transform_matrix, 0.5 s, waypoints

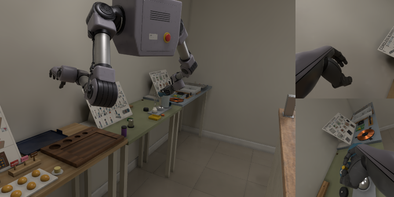R 498 -643 967, 77 49 -41, 43 -87 -24, 5, tips 15 32 108, 22 60 110, 5 44 70, -11 41 63, -27 38 57. L 370 280 1144, 67 -2 -74, -72 22 -66, 40, tips 15 -19 124, 23 -74 125, 5 -75 125, -13 -75 122, -34 -75 109. Base. Camera -819 724 1393, 71 -66 -26, -67 -74 6
right matrix: 0.474 0.431 0.768 0.498 -0.004 -0.871 0.491 -0.643 0.881 -0.236 -0.411 0.967; gripper: 0.005; thumb: 0.015 0.032 0.108; index: 0.022 0.060 0.110; middle: 0.005 0.044 0.070; ring: -0.011 0.041 0.063; little: -0.027 0.038 0.057
left matrix: -0.175 -0.722 0.669 0.370 -0.976 0.219 -0.019 0.280 -0.133 -0.656 -0.743 1.144; gripper: 0.040; thumb: 0.015 -0.019 0.124; index: 0.023 -0.074 0.125; middle: 0.005 -0.075 0.125; ring: -0.013 -0.075 0.122; little: -0.034 -0.075 0.109
base: 0.000 0.000 0.000

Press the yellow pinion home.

right matrix: 0.604 0.420 0.678 0.498 0.095 -0.882 0.462 -0.642 0.792 -0.215 -0.572 0.999; gripper: 0.000; thumb: 0.016 0.037 0.108; index: 0.022 0.054 0.110; middle: 0.005 0.044 0.074; ring: -0.011 0.040 0.066; little: -0.027 0.038 0.059
left middle: 0.005 -0.074 0.125; ring: -0.014 -0.075 0.122; little: -0.034 -0.075 0.110
